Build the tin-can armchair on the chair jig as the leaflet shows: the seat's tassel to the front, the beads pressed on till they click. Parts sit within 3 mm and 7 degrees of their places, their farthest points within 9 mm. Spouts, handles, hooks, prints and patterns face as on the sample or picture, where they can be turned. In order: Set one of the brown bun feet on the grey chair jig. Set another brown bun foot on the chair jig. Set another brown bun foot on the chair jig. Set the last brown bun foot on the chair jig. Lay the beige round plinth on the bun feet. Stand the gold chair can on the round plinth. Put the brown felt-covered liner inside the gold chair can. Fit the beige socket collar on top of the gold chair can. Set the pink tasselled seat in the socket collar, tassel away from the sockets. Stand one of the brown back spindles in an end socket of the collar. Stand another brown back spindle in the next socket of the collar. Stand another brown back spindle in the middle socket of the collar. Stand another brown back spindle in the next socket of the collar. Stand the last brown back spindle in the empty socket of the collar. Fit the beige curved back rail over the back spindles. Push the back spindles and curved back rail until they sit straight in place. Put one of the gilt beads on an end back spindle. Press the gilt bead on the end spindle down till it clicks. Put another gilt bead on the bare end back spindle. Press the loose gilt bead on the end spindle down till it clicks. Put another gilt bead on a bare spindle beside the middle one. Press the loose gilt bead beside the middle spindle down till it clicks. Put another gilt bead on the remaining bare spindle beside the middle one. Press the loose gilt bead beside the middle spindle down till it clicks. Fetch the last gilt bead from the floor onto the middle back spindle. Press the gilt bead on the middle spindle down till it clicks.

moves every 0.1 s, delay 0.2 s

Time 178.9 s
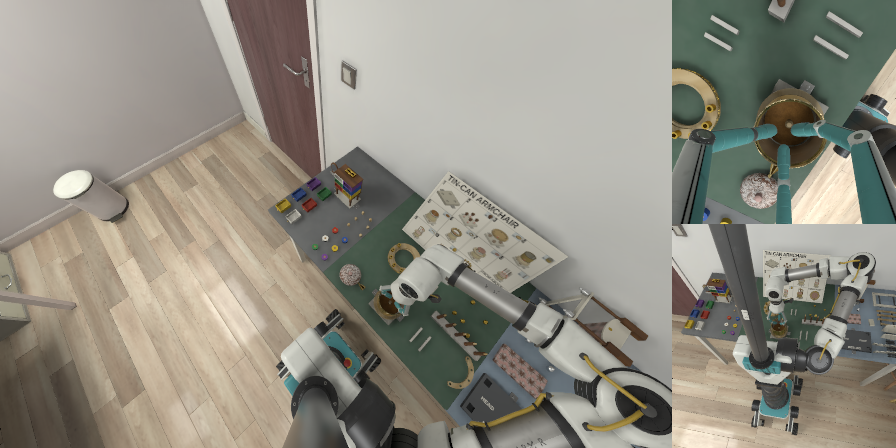C564 R549717284502600502424504435020t500483699i515508699m486508699e611619227

hold
Rt500497500i503502500m497502500
Rt500492500i508505500m493504500
Rt500487500i512507500m488507500
Rt500484500i514508500m486508500
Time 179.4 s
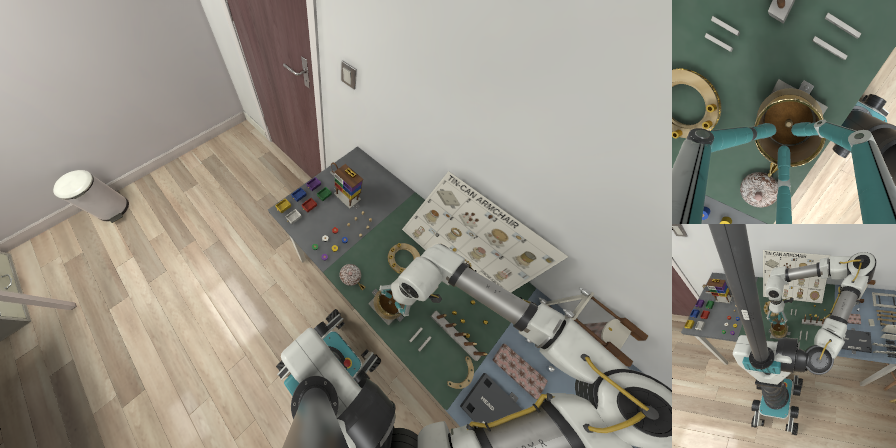C564 R549717284502600502424503435025t500481699i516509700m484509700e611618227

Rt500483500i515509500m485509500
Rt500483500i515509500m485509500
Rt500483500i516509500m484509500
Rt500483500i516509500m484509500
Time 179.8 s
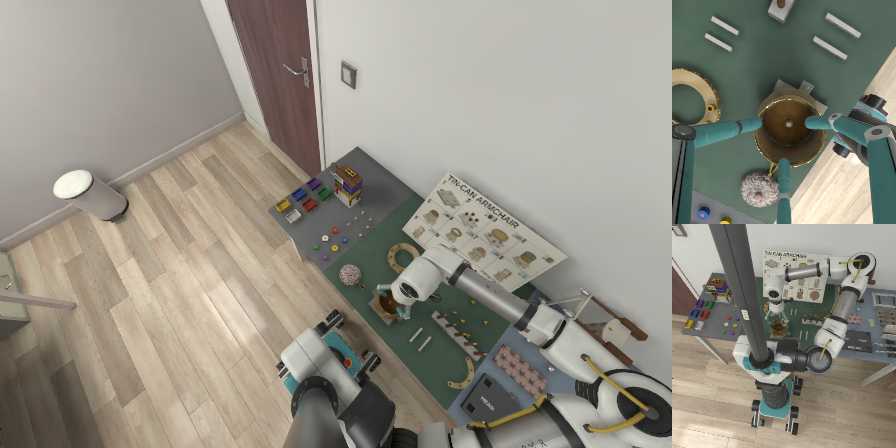C564 R549717284502600502424503435064t500461699i533519700m467519700e611618227

Rt500483500i516509500m484509500
Rt500483500i515509500m485509500
Rt500483500i515509500m485509500
Rt500483500i515509500m485509500
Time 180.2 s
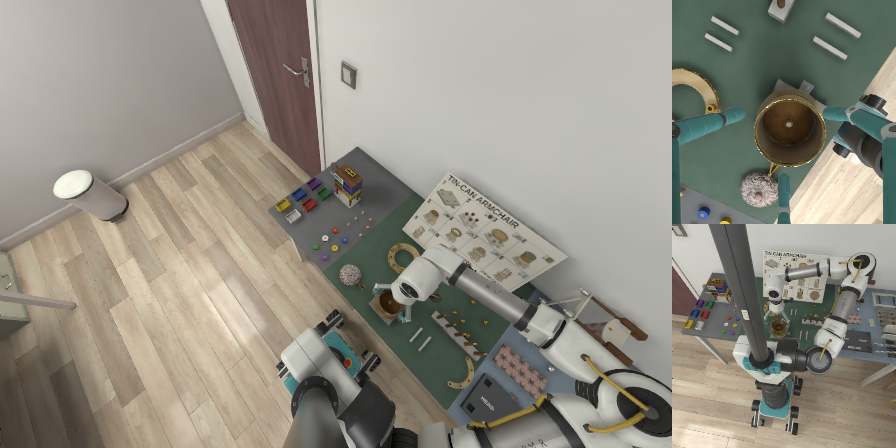C564 R549717284502600502424503435110t500438699i553531700m447531700e611618227

Rt500483500i515509499m485509499
Rt500483500i515509499m485509499
Rt500485500i513507500m487507500
hold
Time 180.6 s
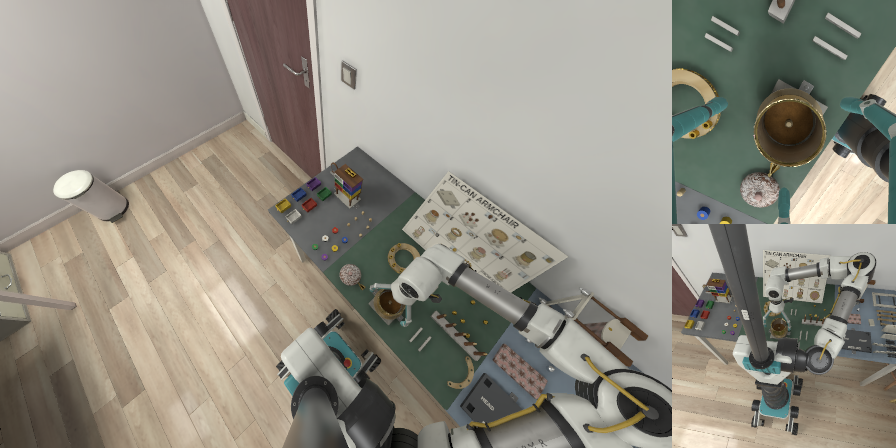C564 R549717284502600502424503435155t500416700i573542700m428542700e611618227

hold
R502499507500493500500t500505500i495497500m505497500
R506499516499484500500t500512500i490494500m510494500
R511498528499472499500t500511500i491495500m509495500e502512508
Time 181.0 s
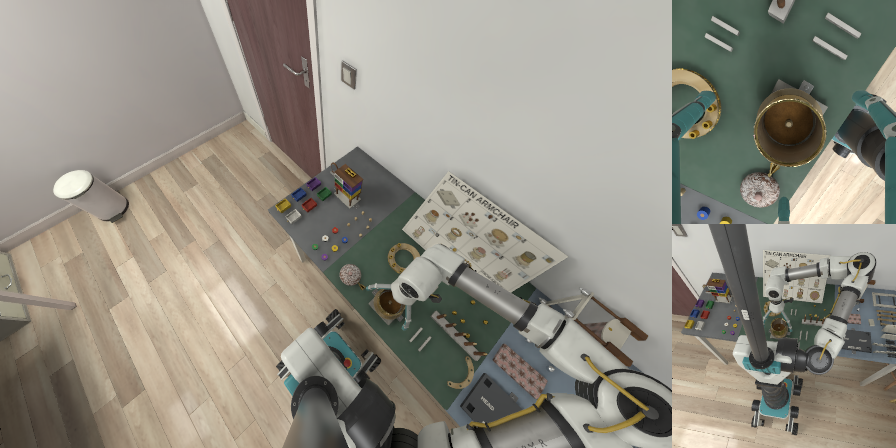C564 R549717284502600502424503435175t500404700i583548700m417548700e611618227

R515498538499463499500t500504501i496498501m504498501e500514513
R518498543499457499500t500501500i500500499m500500499e500516515
R519498545499455500500t500503500i498499500m502499500e499516516
R519499544499454500500t500508501i491495502m509495502e499518517
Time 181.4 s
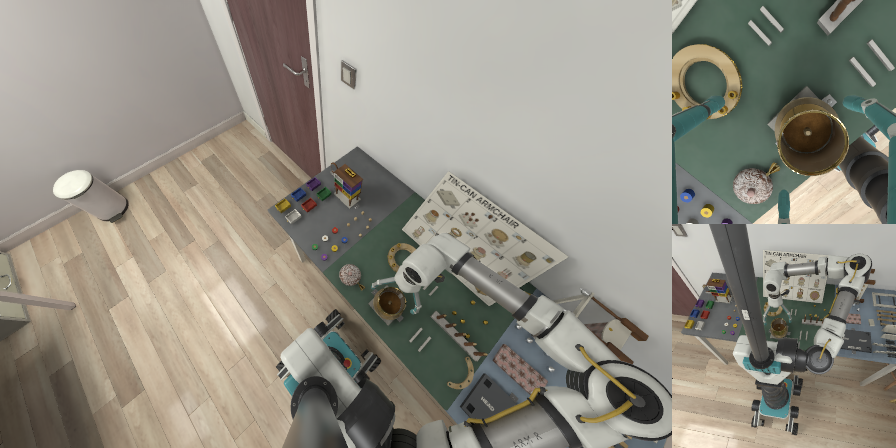C564 R553716294502600502451503413157t500415700i574543700m427542700e611621230

R519500545499454500500t500500499i499500500m501500500
R519502545500453499500t500498499
R519507544500454499500m496502498
R517514541500454500500t500499500
